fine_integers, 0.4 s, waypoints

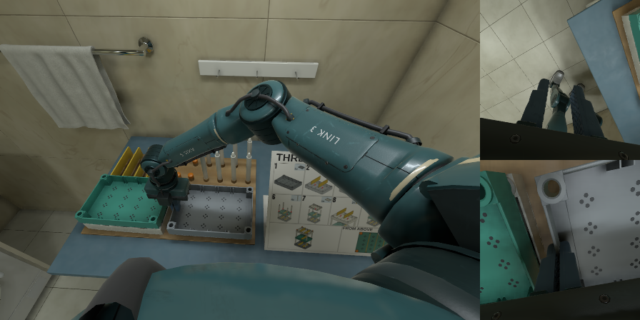R 496 10 61, 0 1 -100, -46 -89 -1, 3. L 408 363 251, -1 -1 -100, 36 -93 1, 28. Base. Head -24 47. Camera 102 -33 639, 62 -28 -73, -41 -91 0
49585,966,6132,-30382,7486,84,278,40784,36340,25122,30794,5656,-227,2778,0,0,0,-4210,8188

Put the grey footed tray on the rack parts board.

49767,884,5132,-30404,7454,-66,0,40706,36381,25067,30776,5777,-216,2778,-46,19,0,-4198,8175
